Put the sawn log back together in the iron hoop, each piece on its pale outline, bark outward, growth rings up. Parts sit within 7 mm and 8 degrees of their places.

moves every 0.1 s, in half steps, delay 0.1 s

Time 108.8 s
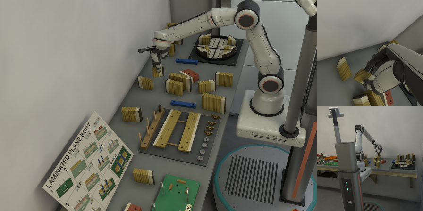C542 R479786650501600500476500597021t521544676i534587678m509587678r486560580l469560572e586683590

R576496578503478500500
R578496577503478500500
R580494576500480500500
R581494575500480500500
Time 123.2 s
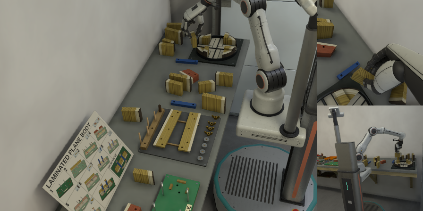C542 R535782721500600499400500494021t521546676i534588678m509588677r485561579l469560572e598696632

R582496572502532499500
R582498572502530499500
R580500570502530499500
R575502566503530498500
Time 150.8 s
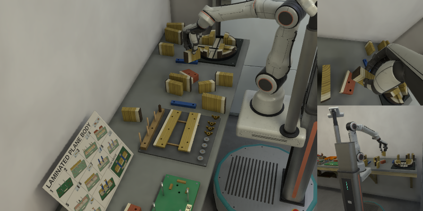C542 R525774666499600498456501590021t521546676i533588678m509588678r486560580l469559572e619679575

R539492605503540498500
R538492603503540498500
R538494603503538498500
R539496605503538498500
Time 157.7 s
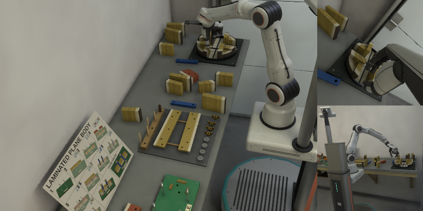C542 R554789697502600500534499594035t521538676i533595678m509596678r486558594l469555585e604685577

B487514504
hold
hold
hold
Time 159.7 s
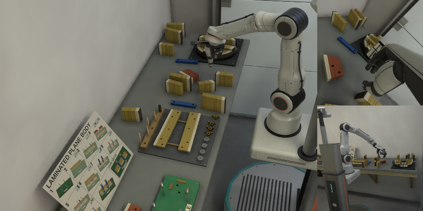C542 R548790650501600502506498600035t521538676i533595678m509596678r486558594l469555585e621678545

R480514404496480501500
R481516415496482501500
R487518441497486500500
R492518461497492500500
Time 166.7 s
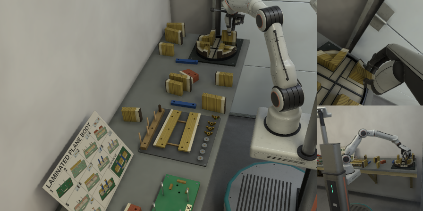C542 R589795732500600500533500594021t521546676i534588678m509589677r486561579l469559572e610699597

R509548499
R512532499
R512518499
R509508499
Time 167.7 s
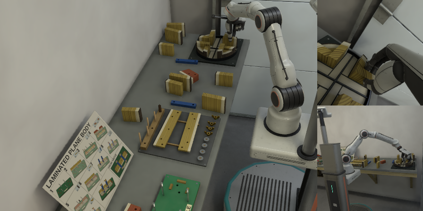C542 R591803733500600500533500594023t521545676i534589678m509589678r486561579l469559572e611701599

Rt500499500i500502500m500502500
Rt500498500i500503500m500503500
Rt500496500i500504500m500504500
Rt500497500
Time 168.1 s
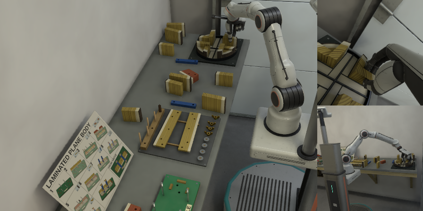C542 R591803733500600500533500594029t521542676i534592678m509593678r486561579l469559572e611701599

Ri500502500m500501500r500499501l500499501
Rt500499500m500501500r500500505l500498505
Rt500498500i500501500r500498505l500498504
Rr500498509l501498508
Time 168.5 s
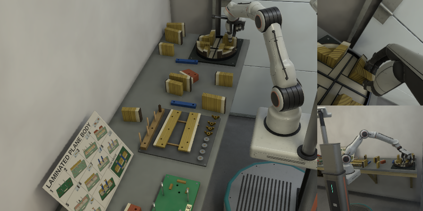C542 R591803733500600500533500594033t521540676i534594678m509595678r486560584l469557576e611701599

R502498496r500498507l501499505
R502496496r500500505l500500504
R504494495r500500503l501500502
R503482493r500500503l501500502
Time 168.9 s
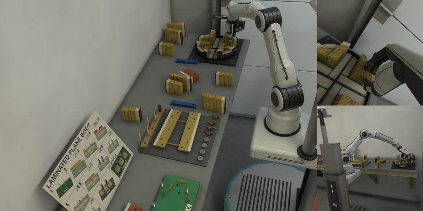C542 R591802733500600500533500594035t521539676i534595678m509595678r486558591l469556582e611701599

R501468487l501500502
R492460461r500499502l500499502
R483460429
R475468404500498500500
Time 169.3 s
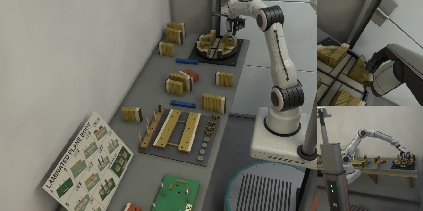C542 R589795725500600501533499594035t521539676i534595678m509595678r486557594l469555584e611695591

R474478396
R473486391
R473490391
R472492390497498500500
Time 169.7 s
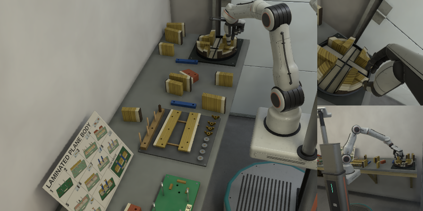C542 R583791703500600502533498595035t521539676i534595678m509595678r486557594l469555585e613685573

R472494390
R473494388
R472494387
R472494390
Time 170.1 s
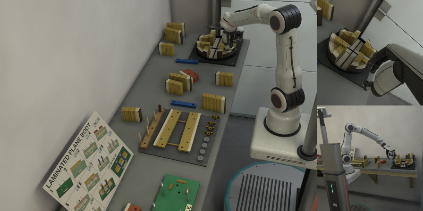C542 R577790679500600502532498595035t521539676i534595678m509595678r486557594l469555585e617680556

R472496390
R471498388496498501500
R470498391
R471502395
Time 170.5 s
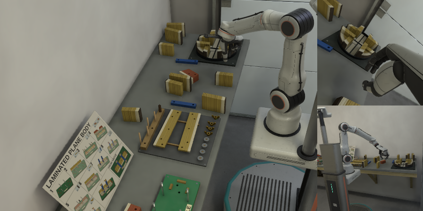C542 R572789659500600502531498595035t521539676i534595678m509595678r486557594l469555585e622678545

R474506406
R481512430
R490514455494498499500
R495512476
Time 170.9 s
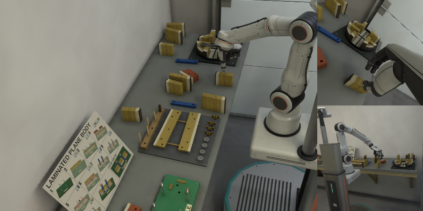C542 R567790643500600502531498595035t521538676i534595678m509595678r486557594l469555585e629678537

hold
hold
hold
R502510496
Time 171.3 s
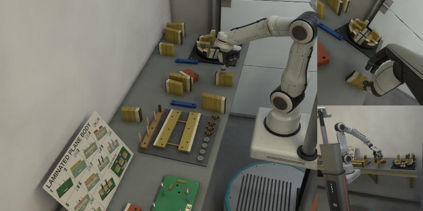C542 R567791641501600500531500595035t521539676i534595678m509595678r486557594l469555585e629678537

R502524496
R502536496
R502538496
R504534495
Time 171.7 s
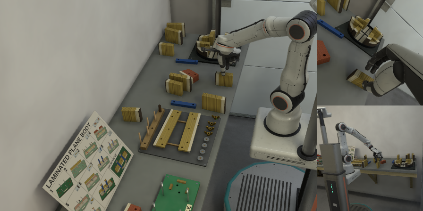C542 R567798641501600499530501595035t521539676i534595678m509595678r486557594l469555585e626678540

R502524496
R502512496
R501504494
hold
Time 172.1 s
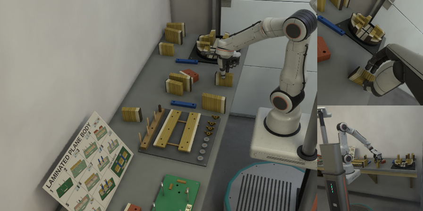C542 R567802641501600499530500595035t521539676i534595678m509595678r486557594l469555585e625678542

hold
Rt501501500i500498500m500498500
Rt501507500i500492500m500492500
Rt500511500i500488500m500489500
Rt500510500i499495500m500494500
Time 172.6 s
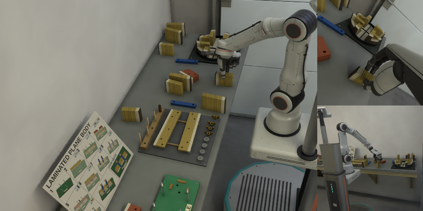C542 R567802641501600499531500595023t521544676i534588678m509588678r486557594l469555585e625678542

Rt500499500m500500499
Rt501505498i499497498m500498498r500501498l501501499
Rt501511496i499493497m500494497r500500496l501501496
Rt502515496i499493498m500493498r500500496
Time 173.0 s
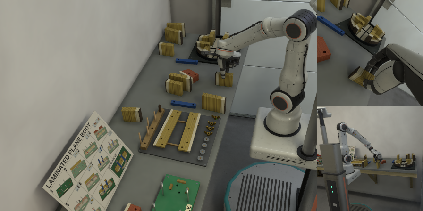C542 R567802641501600499531500595022t521544676i534587678m509588677r486557592l470556583e625678542

R502496496i499493498r500500496l501501496
R502482496t502515496i499492498m499493498r500500496l501501497
R500462500r500500496l501501497
R500438510501492502500r500501496l500501497
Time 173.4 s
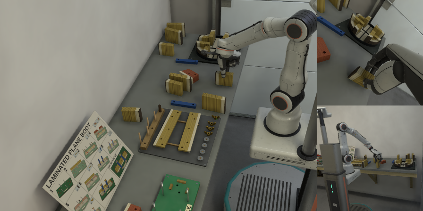C542 R567799641501600499531500595021t521545676i534587678m509587678r486557588l470557579e625678541

R498422524500484500500m500493497r500501496l500500497
R497426540500474500500r499501496l500501497
R495444551500466500500
R496460555500462500500r499501497l500501497
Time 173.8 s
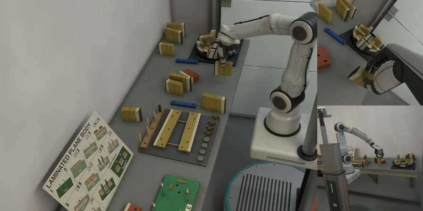C542 R566785648500600499516501599021t522545676i534587678m509587678r486558583l470558575e629678536

R496472555503462500500
R496480555503464500500t501515496r500502498l500501498
R496484555501466502500
R494488554502466503500
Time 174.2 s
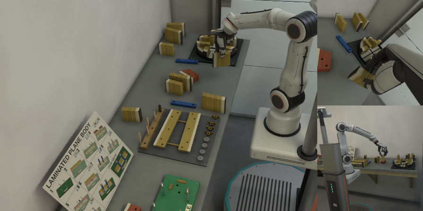C542 R564779660501600499488502599021t521545676i534587678m509587678r486559580l469559572e627678539

R496492550504468502500r499502499
R497494547503470500500
R497496544501470502500
R497498544501470502500
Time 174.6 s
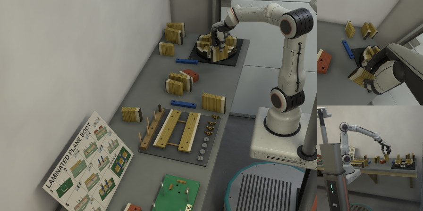C542 R563777673501600499462501592021t521545676i534587678m509587678r485561579l469560572e622679549

R498498546501470502500
R495498548500470503500
R496496552500468503500
R494496554502464503500
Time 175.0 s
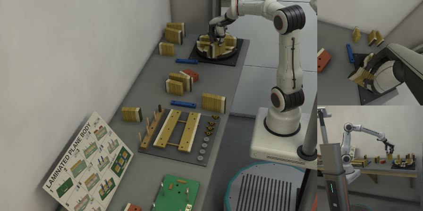C542 R561777685501600499441502581021t521545676i534587678m509587678r485561579l469560572e618681562

R494498554502464503500
R496498555501464502500
R496500555500462500500
R496500555500462503500
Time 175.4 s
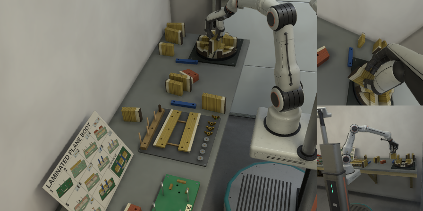C542 R560776698501600500421501561021t521545676i534587678m509587678r485561579l469560572e616687578

R496502552500464503500
R498502551501468502500
R496506545501470502500
R498510528501478502500
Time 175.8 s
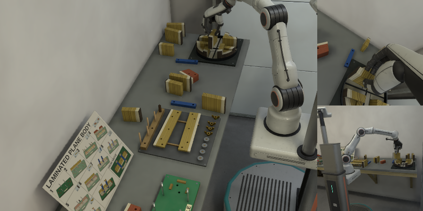C542 R558776710501600499408501539021t521545676i534587678m509587678r485561579l469560572e614698595

R501512514500486500500
R501506504
R500502497
hold
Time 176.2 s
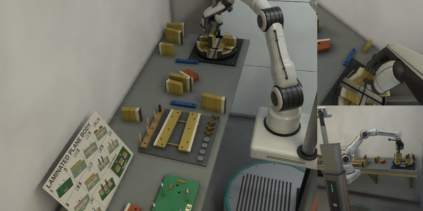C542 R558778713501600499405501533021t521545676i534587678m509587678r485561579l469560572e613702600

R503498493501500502500
hold
hold
hold
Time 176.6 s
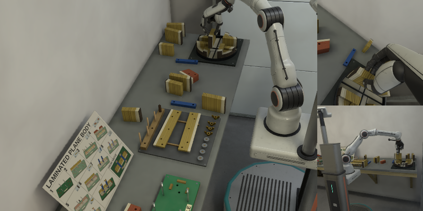C542 R558778712500600499405501533021t521545676i534587678m509587678r485561579l469560572e613701600

hold
R502498496
R500498497
hold
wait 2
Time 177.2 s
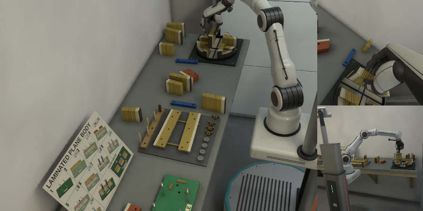C542 R558778713500600499405501533021t521545676i534587678m509587678r485561579l469560572e613702600

R503512493502500499500
R503528493
R501540494
R499546496
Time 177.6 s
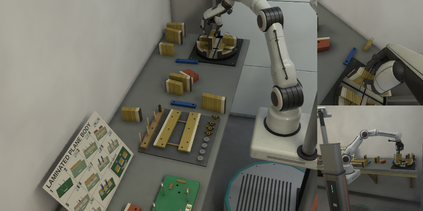C542 R558784713501600500405501533021t521545676i534587678m509587678r485561579l469560572e613702601

R498552497
R496556495
R496548491
R498534487
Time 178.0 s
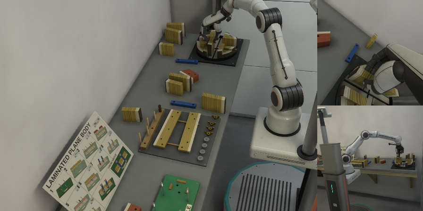C542 R556795713501600499405501533021t521545676i534587678m509587678r485561579l469560572e612704603

R499522486
R502514489
R501506492
R503500493
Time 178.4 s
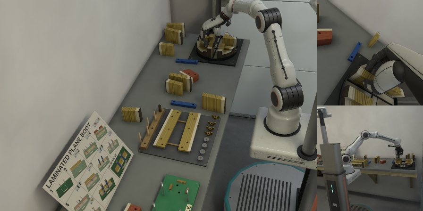C542 R556799711501600500405501533021t521545676i534587678m509587678r485561579l469560572e612704602

hold
hold
R502500496t501511497i499495499m499495498
Rt500504499i500498499m500498499
Rt500499500i500501500m500501500l500500501
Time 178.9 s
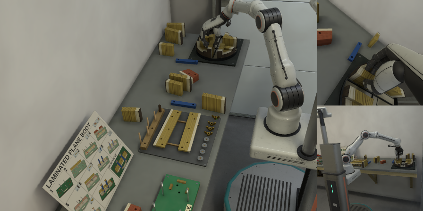C542 R556799711501600500405501533022t521544676i534587678m509587678r485561579l469560572e612704602

Rt500499500i500501500m500501500l500500501
Rt500498500i500502500m500502500l501500500
Rt500498500i500502500m500502500l501500500
Rt500495500i500506500m500506500r500499502l501499501
Rt500496500r500500505l500500504
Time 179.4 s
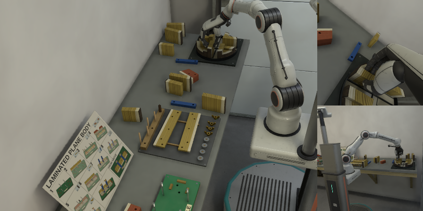C542 R556799711501600500405501533027t521541676i534590678m509590678r485561579l469560572e612704602

Rr500499506l500498505
Rr501495507l501497508
Rr501496506
Rr500499506l501500504
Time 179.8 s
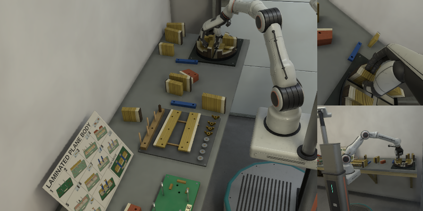C542 R556799711501600500405501533035t521538676i534595678m509595678r486557588l469556580e612704602

R502498496r500501505l501500502
R502496496r500500503l501500502
R501494494r500500502
R503488493l500499501
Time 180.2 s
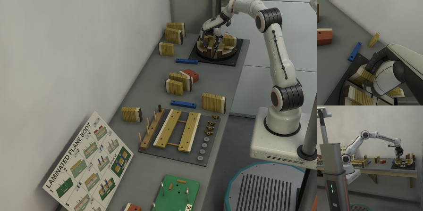C542 R556799711501600500405501533035t521538676i534595678m509595678r486557593l470556583e612704602

R503480493l500499501
R502468496
R502460496
R502464496
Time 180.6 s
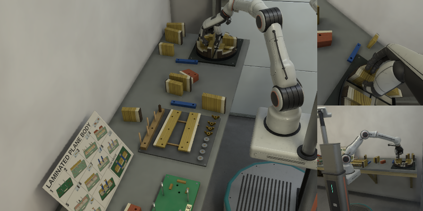C542 R556793711501600500405501533035t521538676i534595678m509595678r486557594l469555584e612702601

R502474496
R501488494
hold
hold
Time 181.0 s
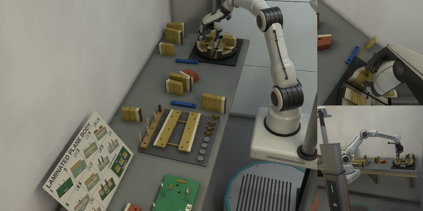C542 R556789711501600500405501533035t521538676i534595678m509595678r486557594l469555584e613702600

hold
R491498481t500494500i500506500m500506500
R479496464501502502500t500489500i500512500m500512500
R461494442503504500500t500484500i500516500m500516500
R446494426502504499500t500483500i500517500m500517500
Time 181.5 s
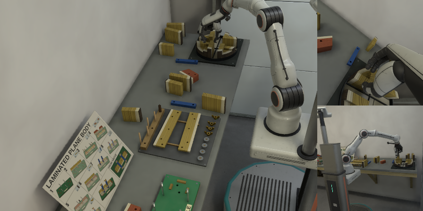C542 R553789707501600500406500534053t521530676i534604678m509604678r486557594l469555584e612697595

R437494413500504500500t500483500i500517500m500517500
R433494408500504500500t501483500i500517500m500516500
R435492407500504500500t501483500i500516500m500516500
R433492408498504501500
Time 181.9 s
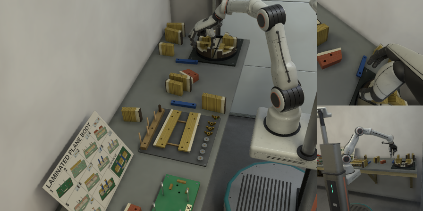C542 R539788688501600501407501537097t521508677i534627678m509626678r486557594l469555584e609689580

R434492409498504501500t500494500
R433494408498504501500
R432492406500506503500
R433494408
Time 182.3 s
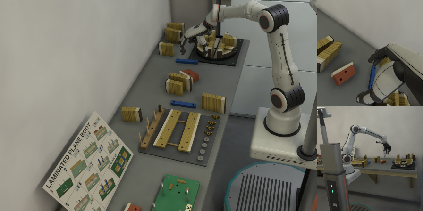C542 R525786669501600500409501541114t521499677i534634678m509634678r486557594l469555584e608684568

R435494407500504500500
R433496408500504500500
R433498408498504501500
R434506409498504501500
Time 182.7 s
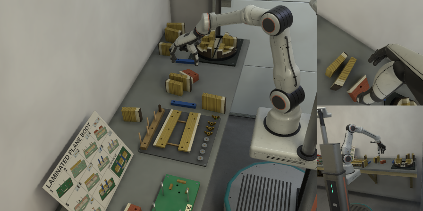C542 R510785649501600501410500544114t521499677i534634678m509634678r486557594l469555584e608682560

R438514414498504501500
R448524424498504501500
R465530449
R484530472501502502500
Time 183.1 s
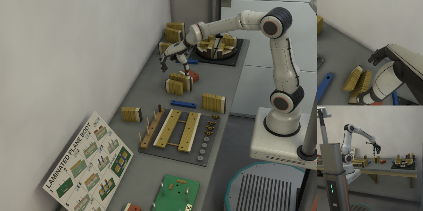C542 R497789632501600500411501546114t521499677i534634678m509634678r486557594l469555584e606682557

R496518488
hold
hold
R502500496
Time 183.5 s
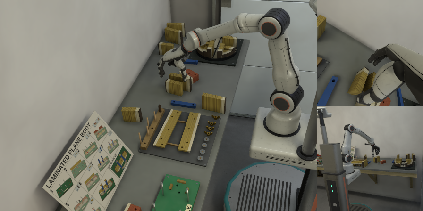C542 R496792631500600501412500547114t521499677i534634678m509634678r486557594l469555584e605682557

hold
hold
R501500494
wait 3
R501510494
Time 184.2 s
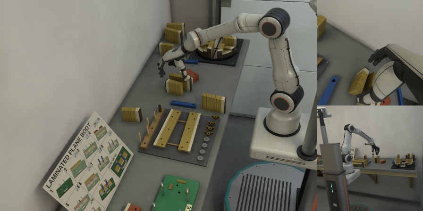C542 R496792631500600501412500547114t521499677i534634678m509634678r486557594l469555584e605682557

R501522494
R502536496499500498500
R500538497
R500534497
